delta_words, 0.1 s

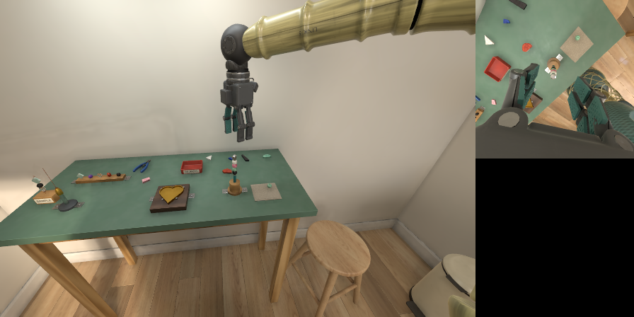R 1 227 530, 0 100 0, 52 0 -85, 64. Camera 468, 0 53 85, 100 0 0

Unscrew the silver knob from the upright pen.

R left 14 down 12 near 5 cw 8
